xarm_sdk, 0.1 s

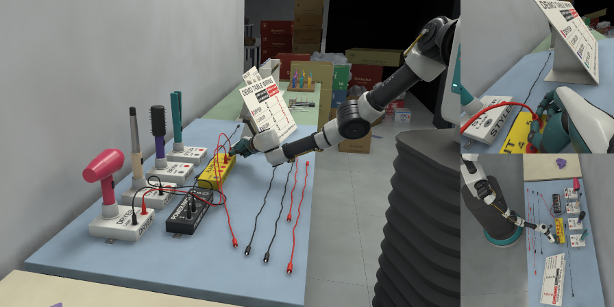R 488 -694 845, 74 -29 -60, -36 -93 2, 1, tips 20 35 107, 19 57 108, 6 45 63, -10 43 56, -22 42 51. Base. Camera 679 758 1379, -12 -93 -34, -99 13 0
arm.set_servo_cartesian([488.5, -693.8, 845.1, 178.6, -53.0, -19.7])
arm.set_gripper_position(10)
arm.move_thumb(19.8, 34.5, 107.5)
arm.move_index(19.3, 56.6, 107.8)
arm.move_middle(6.0, 44.7, 63.1)
arm.move_ring(-10.1, 42.9, 55.6)
arm.move_little(-21.8, 41.6, 50.8)
base.move(0.0, 0.0, 0.0)

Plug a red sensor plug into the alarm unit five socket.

arm.set_servo_cartesian([488.6, -693.5, 845.7, 178.6, -53.0, -19.7])
arm.set_gripper_position(0)
arm.move_thumb(19.8, 33.5, 107.5)
arm.move_index(19.2, 57.6, 107.7)
arm.move_middle(6.0, 44.7, 63.2)
arm.move_ring(-10.4, 43.3, 56.0)
arm.move_little(-21.2, 41.2, 51.4)
base.move(-0.1, -0.1, 0.0)
